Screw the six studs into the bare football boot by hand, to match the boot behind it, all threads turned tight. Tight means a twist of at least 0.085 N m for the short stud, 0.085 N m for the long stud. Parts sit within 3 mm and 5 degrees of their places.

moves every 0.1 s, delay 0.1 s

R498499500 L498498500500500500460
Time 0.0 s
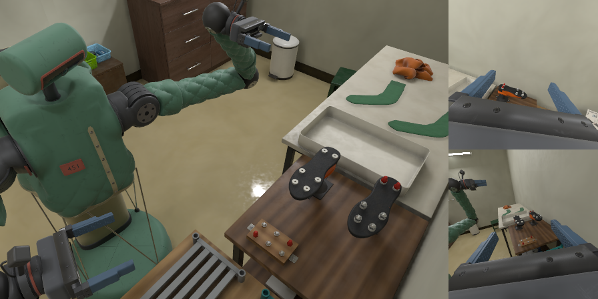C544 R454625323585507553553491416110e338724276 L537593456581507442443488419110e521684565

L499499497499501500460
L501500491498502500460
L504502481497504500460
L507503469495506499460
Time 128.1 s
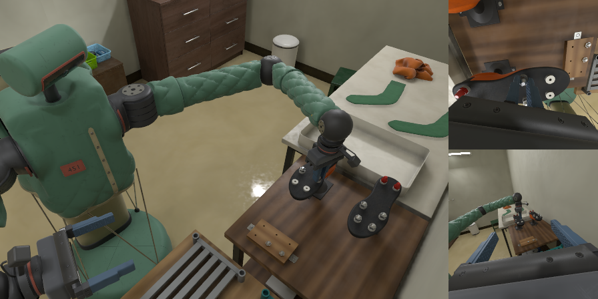C544 R454625323585507553553491416110e338724276 L575687414500600500408500462015e543658533

L499500499500557500500e502500495
L499500499500558499500
L499500499500557499500
L499500499500558500500
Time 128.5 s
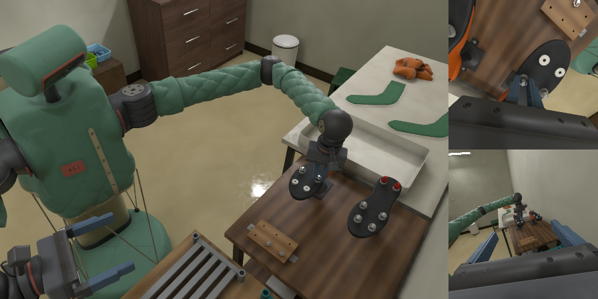C544 R454625323585507553553491416110e338724276 L575687414500600500409500541015e543658533

L499500499500557500500
L499500499500556499500e502500495
L499500499500557499500
L499500500500557500500
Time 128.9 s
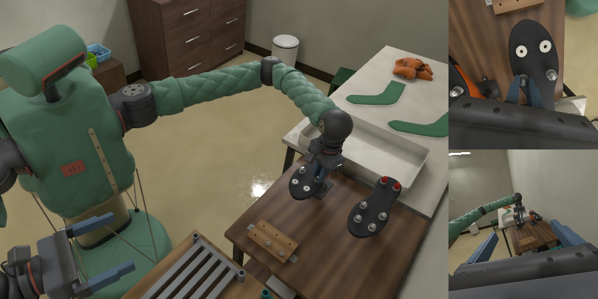C544 R454625323585507553553491416110e338724276 L575687414500600500467500595015e543659533

L498500500500557500500
L498500499500555500500e502500495
L498500499500550500500
L498500499500543500500
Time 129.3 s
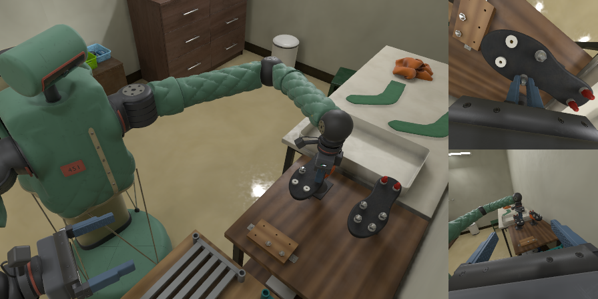C544 R454625323585507553553491416110e338724276 L575687413500600500544500590015e543659533

L498500500500531500500
L498500500500519500500
L498500500500510500500
hold
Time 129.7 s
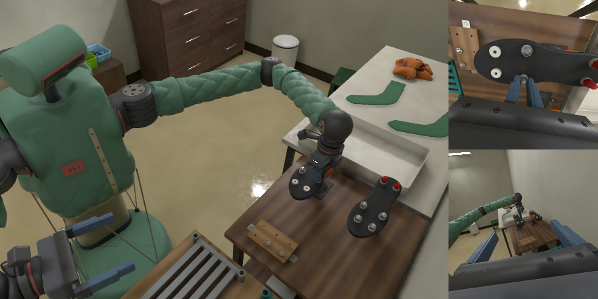C544 R454625323585507553553491416110e338724276 L575687413500600500574500567015e543659533

hold
L498500500500495500510
L498500500500487500509
L498500500500476500500
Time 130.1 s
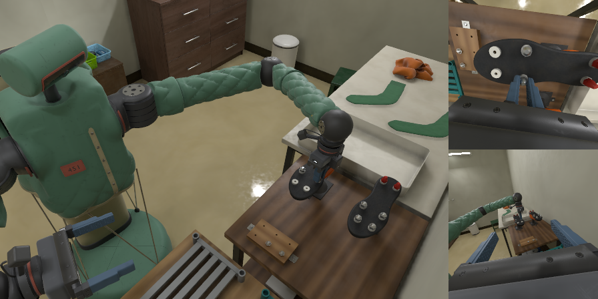C544 R454625323585507553553491416110e338724276 L575687413500600500573500568022e543659533

L499498500500465500500e501497497
L499497500500454500500
L499496500500448500500
L498498500500444500500
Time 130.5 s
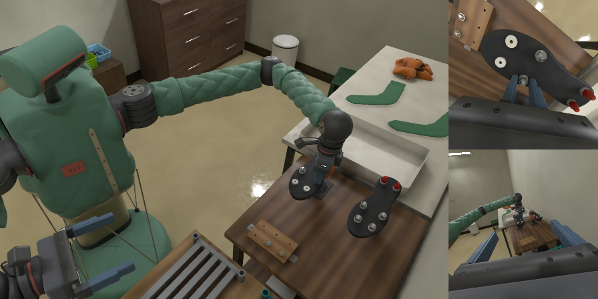C544 R454625323585507553553491416110e338724275 L575687413500600500527500596024e543658533

L499498500500443500500
L499498500500444500500e502498495
L499498500500443500500
L498498500500444499500
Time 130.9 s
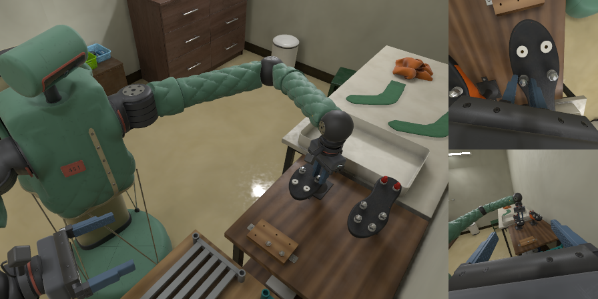C544 R454625323585507553553491416110e338724276 L575687413500600500449500586024e543658533

L498498500500443499500
L499498500500443500500
L499498501499444500500e501498497
L499498501500443500500
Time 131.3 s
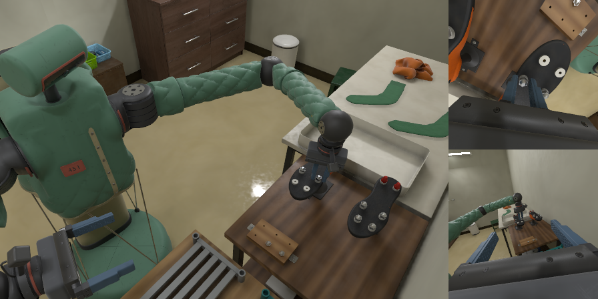C544 R454625323585507553553491416110e338724276 L575687413500600500402500522024e543659533

L499497500500444500500
L499498499500444500500
L498498500500444500500
L498498500500444500500e502499495
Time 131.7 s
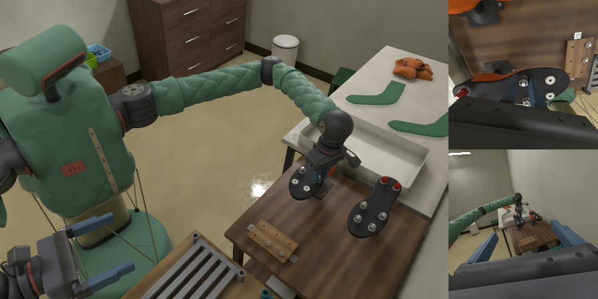C544 R454625323585507553553491416110e338724276 L575687413500600500417500444024e543658533

L499498500500445500500
L499498500500443500500
L499498500500443500500e502500495
L499498500500443500500
